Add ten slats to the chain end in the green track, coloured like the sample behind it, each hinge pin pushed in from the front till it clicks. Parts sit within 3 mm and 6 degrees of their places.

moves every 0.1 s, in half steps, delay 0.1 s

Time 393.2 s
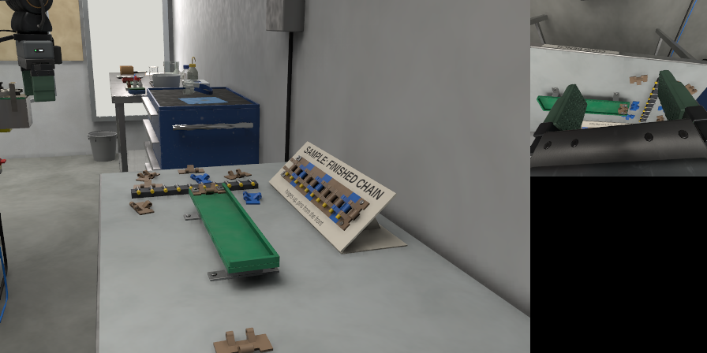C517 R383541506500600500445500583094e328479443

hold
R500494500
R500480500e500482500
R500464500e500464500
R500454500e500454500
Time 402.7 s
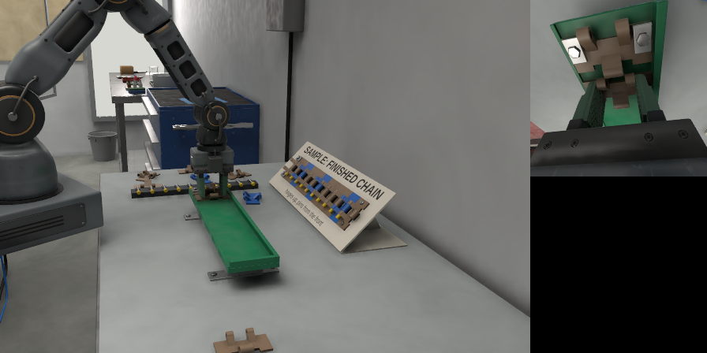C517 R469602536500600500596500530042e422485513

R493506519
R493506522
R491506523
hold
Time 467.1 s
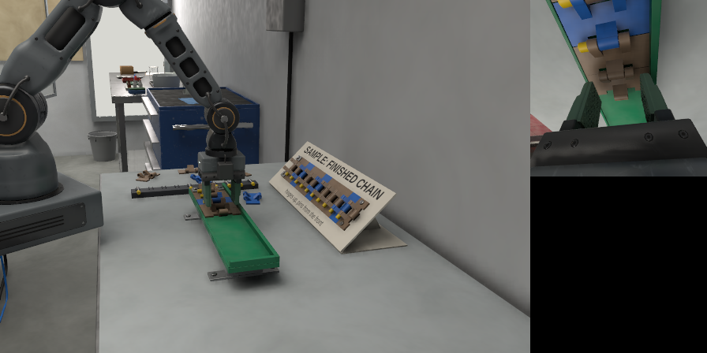C517 R476597512500600500595500532053e424483500

R448490544500422500500
R439496552500406500500
R435498557500400500500
R435502557500400500500
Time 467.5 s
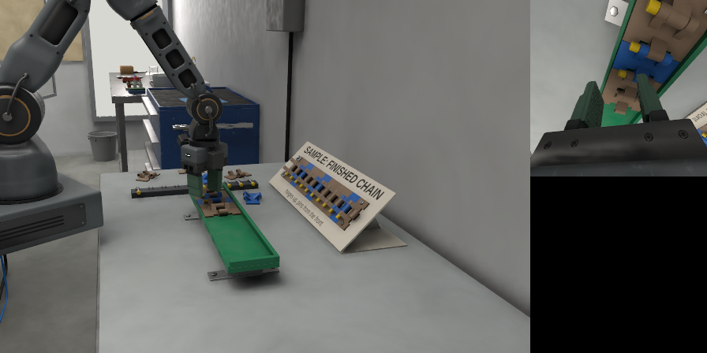C517 R464595522500600500561500580041e417478504

R435504557501400502500
R435504557501398502500
R435506557501398502500
R434506556500400500500
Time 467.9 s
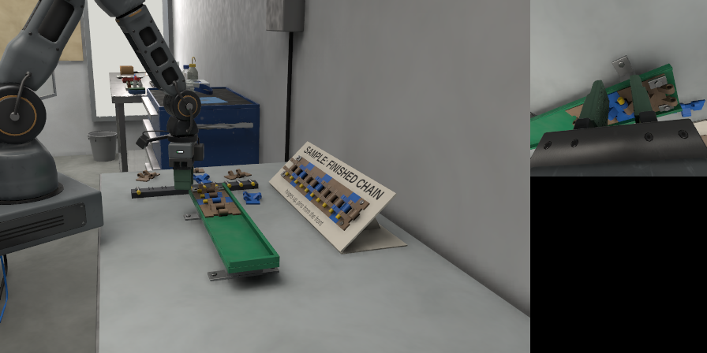C517 R450596534500600500490500600031e410476509

R434508556500400500500
R433510558501398502500
R435512557501398502500
R435514557501400502500
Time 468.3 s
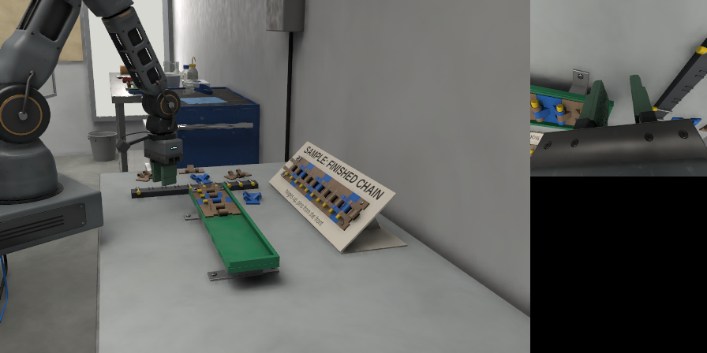C517 R436598546500600500425501566031e405475515

R435516557501402502500
R438520555501404502500
R445524548501416502500
R456526539501432502500
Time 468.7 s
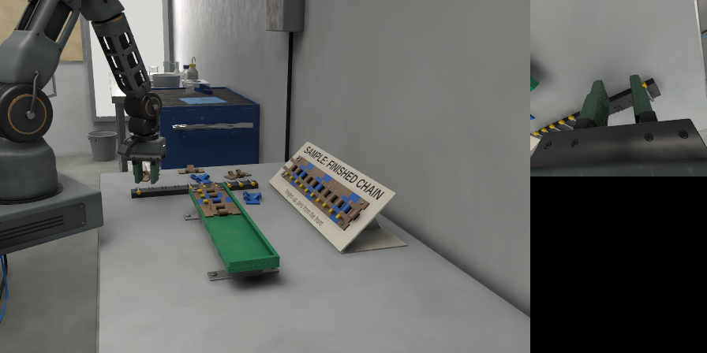C517 R423602558500600500400500501031e400477523

R470526524500454500500
R486524514500474500500
R494516506
hold
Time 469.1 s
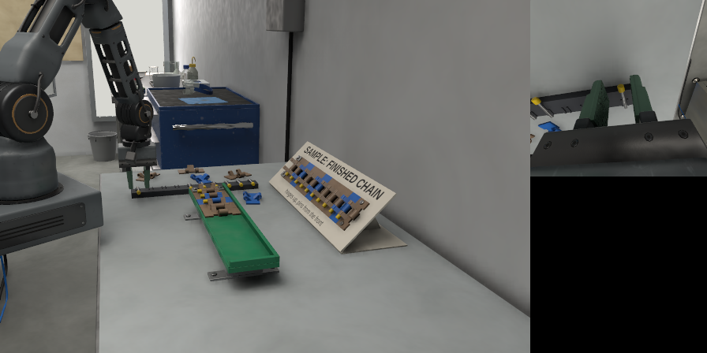C517 R417607563500600500404500471031e399480530

hold
hold
R502518499502500499493
R501532497503500501492
R499530498
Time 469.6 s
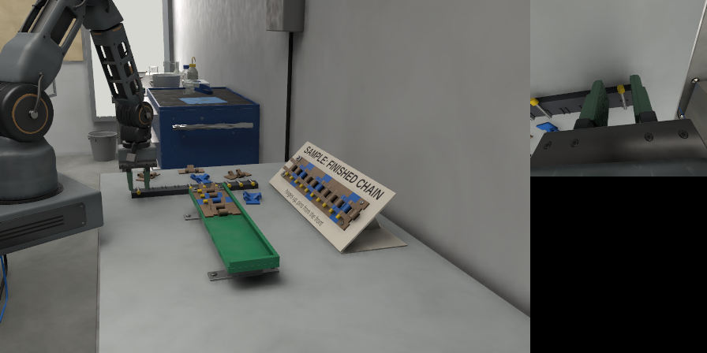C517 R417608563500600500404500471031e400482532

R500516500500500500500
hold
R500500500500500500477
hold
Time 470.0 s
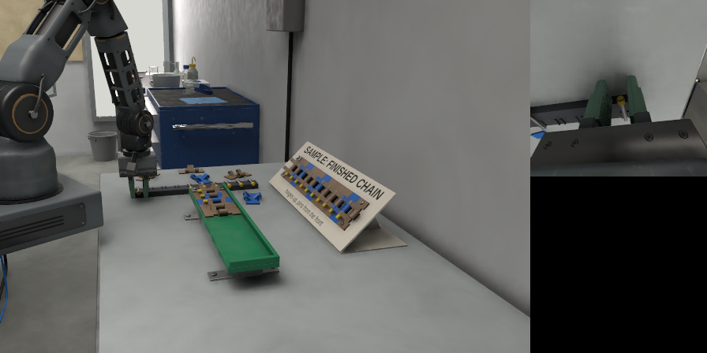C517 R417613562500600501404500471023e401484534

hold
hold
hold
R500490500
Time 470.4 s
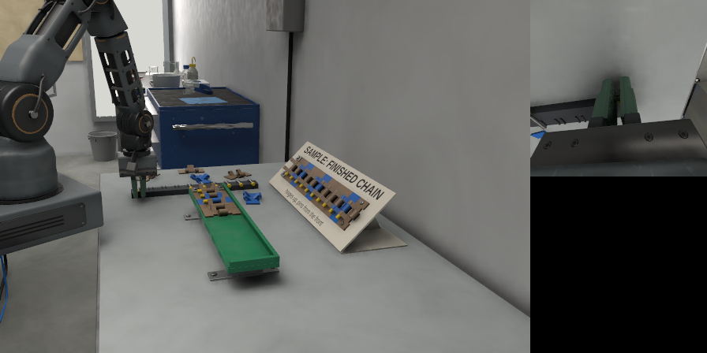C517 R417613562500600501404500471009e401484534

R502480496500502500500
R510472479500516500500
R523468456500534500500
R539464429500556500500
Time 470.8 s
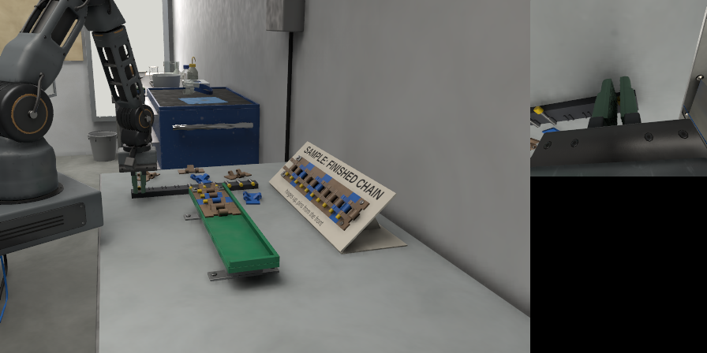C517 R419608560500600501402500479009e401482531

R550462409498574501500
R555464399498582501500
R559468397497584499500
R561474397497586499500
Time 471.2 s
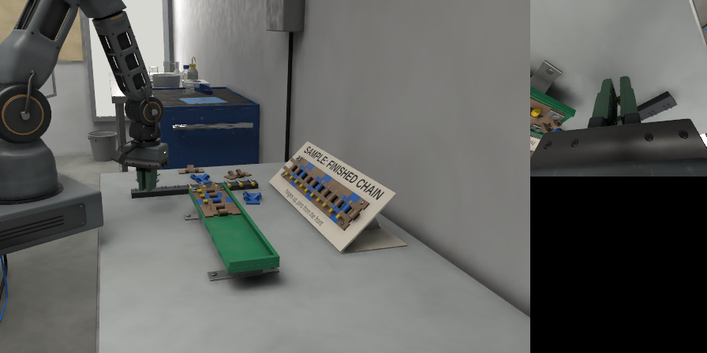C517 R429600540499600501405499532009e402475517

R565478399497586499500
R573486404497582499500
R578494410499578498500
R567510420499568498500
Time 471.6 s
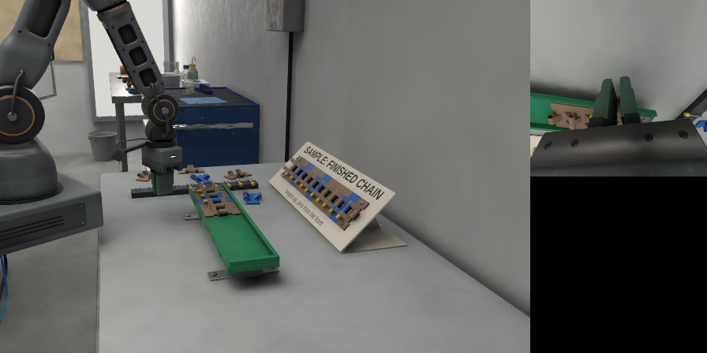C517 R443596520500600501441499580009e405472504

R550524434497556499500
R530528459498534501500
R516526485500514500500
R509516499
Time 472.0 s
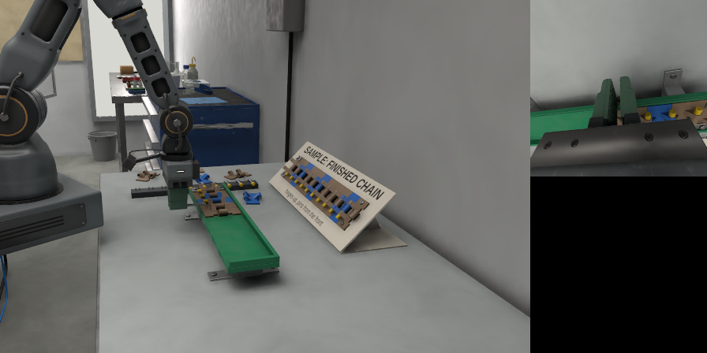C517 R452601508499600500471499596009e413476499

R507506503
R507500503
R508500502
R509500503
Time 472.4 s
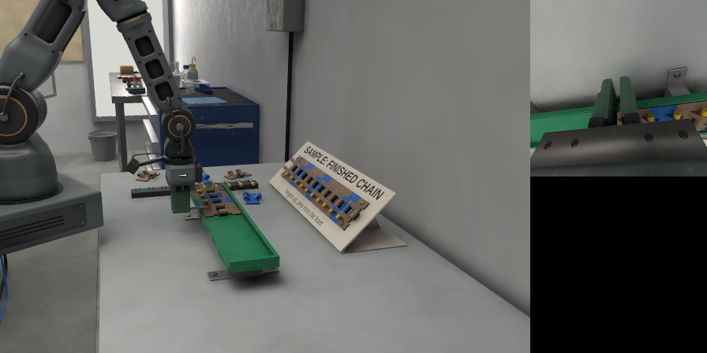C517 R454602509500600500471500596009e416477499

R509500503
R509500503
R509500503
hold
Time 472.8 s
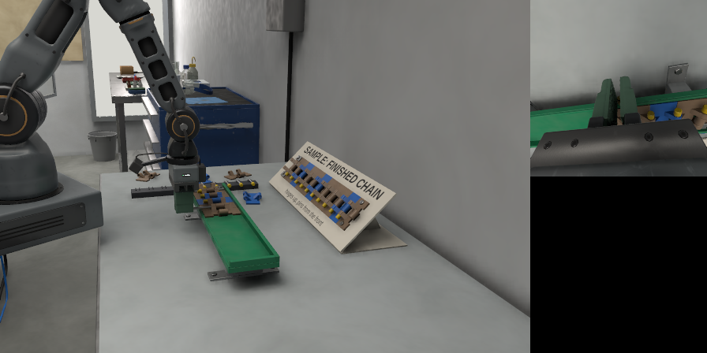C517 R456602509500600500471500596009e417478500

hold
hold
R508500502
R515500505
R522500507
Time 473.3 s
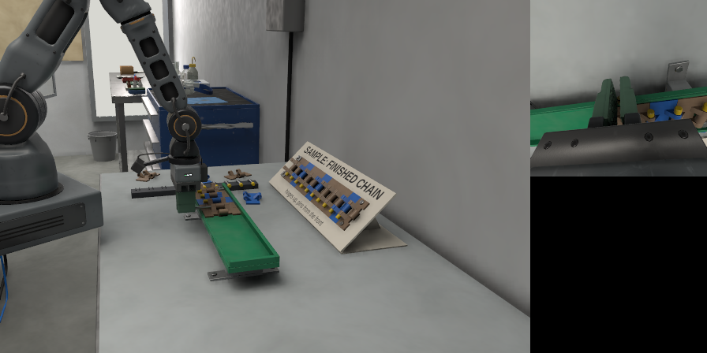C517 R457602510500600500471500596009e418478500

R527500508
R531498511
R534500511
R535500510
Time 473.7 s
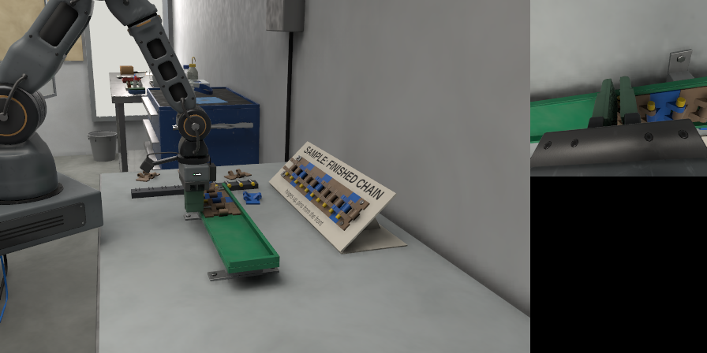C517 R461602511499600500471500596009e420480501

R530500509
R523500506
hold
hold
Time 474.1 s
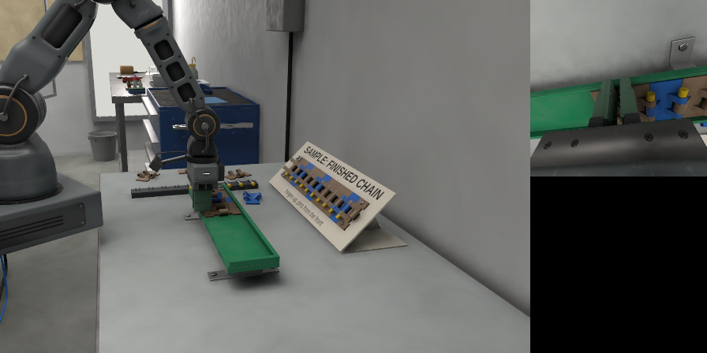C517 R465602512498600500471500596009e422481501

R512500504
R508500502
R503500501499500496510
R500500500501500497509
hold
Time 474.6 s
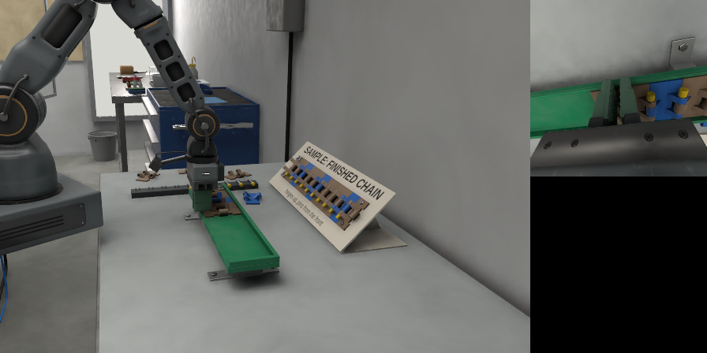C517 R465602512499600500471500596009e422481501

hold
hold
hold
R500498500500500500515
R500488500
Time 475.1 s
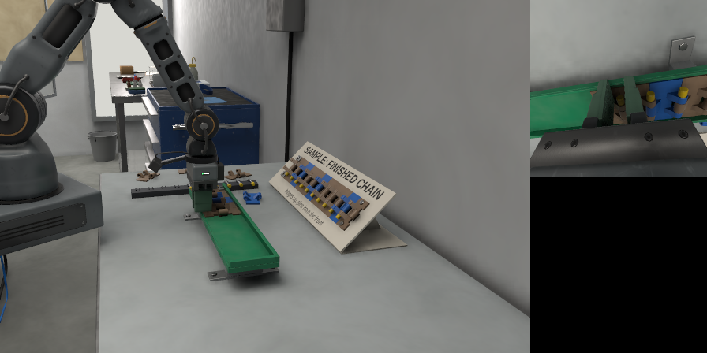C517 R465602512500600500471500596018e421481501

R500478500
R500484500
R500494500
hold
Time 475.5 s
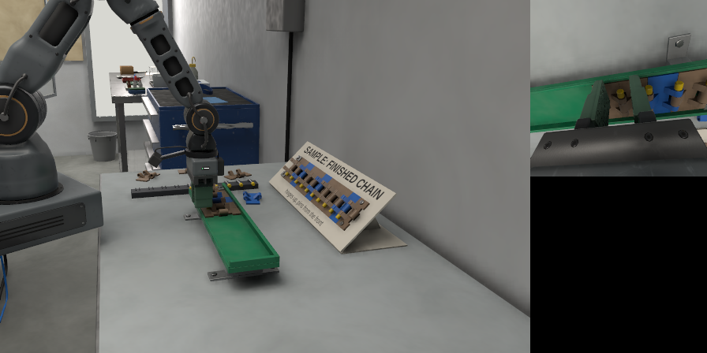C517 R465599512500600500471500596033e419479501

hold
hold
hold
R506490513500502500530
R515480533500504500500
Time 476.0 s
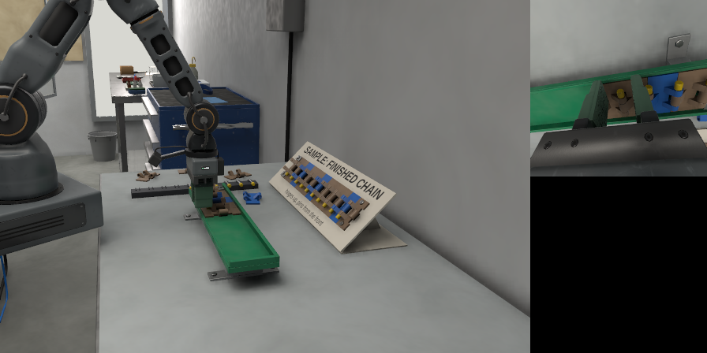C517 R465599512500600500471500596033e419479501

R531478566499508498500
R545484593500510500500
R551490610500512500500
R553496616500512500500
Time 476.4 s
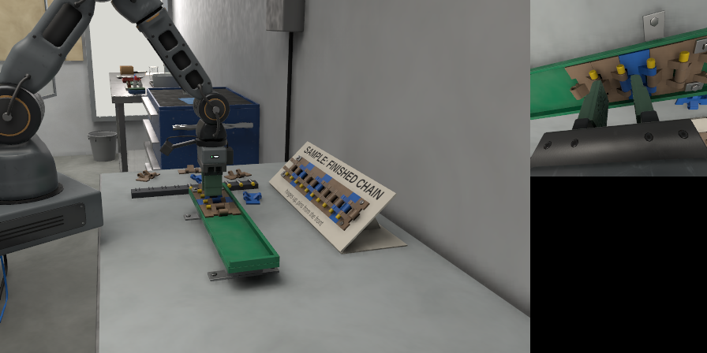C517 R471595525500600500476500597033e420481506

R553504616502512499500
R554512615502512499500
R553522613500514500500
R549532607500512500500
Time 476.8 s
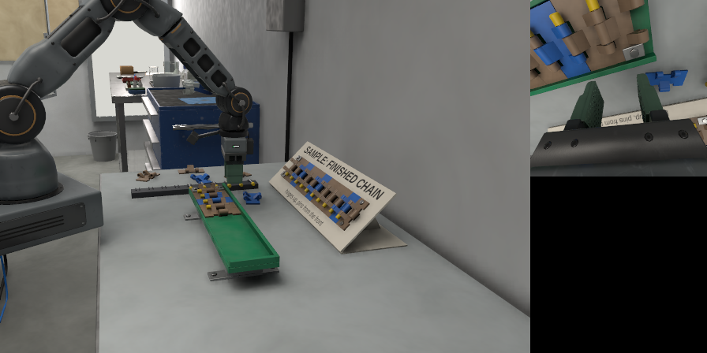C517 R483596549500600500485500599050e427491518

R540544586502510499500
R528552561502506499500
R518548534502504499500
R509538513
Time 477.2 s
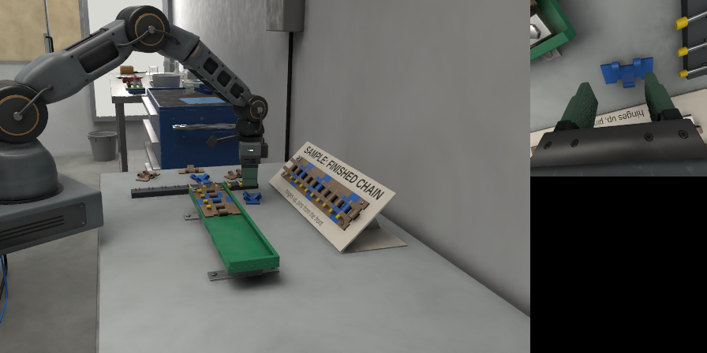C517 R491604568500600499492501600063e433507529

R504520502
R500506500
hold
hold
R500516500500500500494
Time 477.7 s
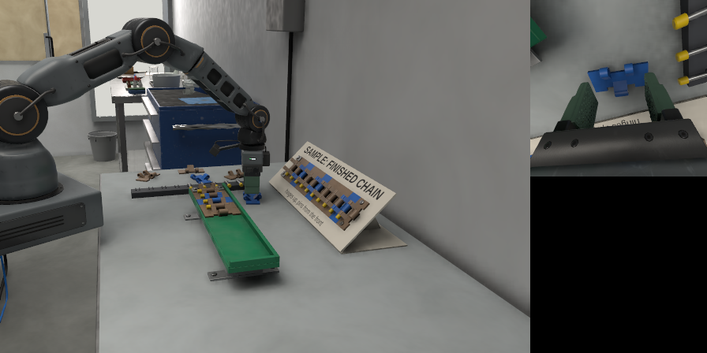C517 R492609570500600500493500600063e435511531

R500528500500500500490
R500530500
R500518500500500500460
R500510500500500500460
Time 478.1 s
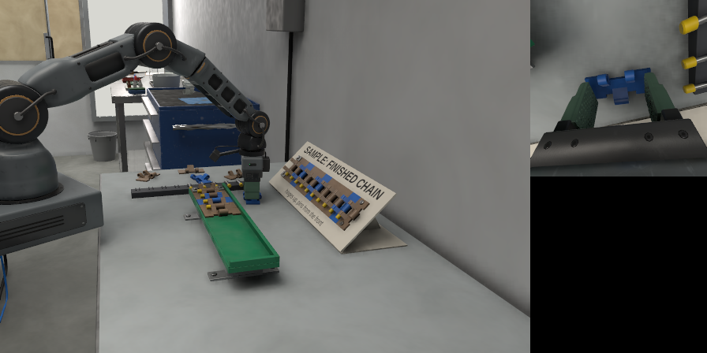C517 R492614570500600500493500600058e436514531

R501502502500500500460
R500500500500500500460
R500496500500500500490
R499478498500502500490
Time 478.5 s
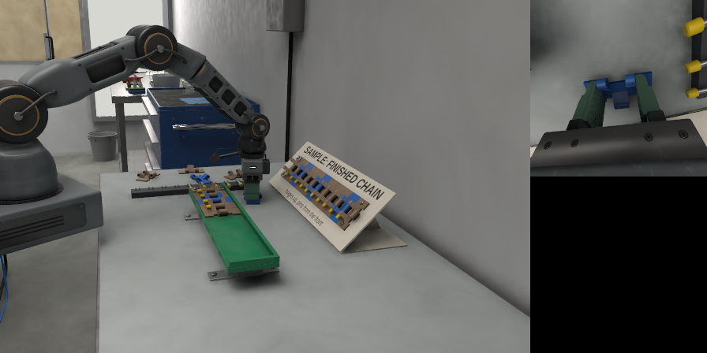C517 R492615570500600500493500600042e436514531

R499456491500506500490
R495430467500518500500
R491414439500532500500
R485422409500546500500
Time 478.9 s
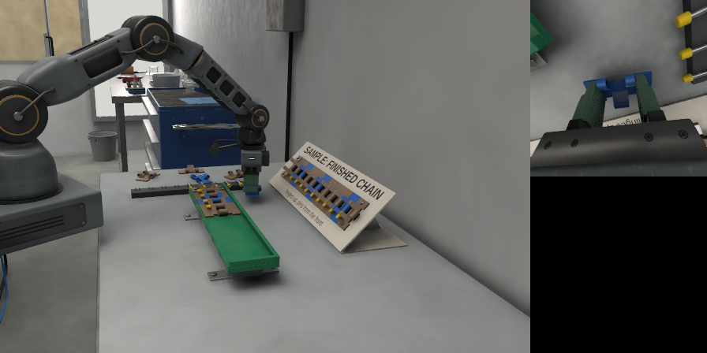C517 R491606567500600500500500600042e434507529

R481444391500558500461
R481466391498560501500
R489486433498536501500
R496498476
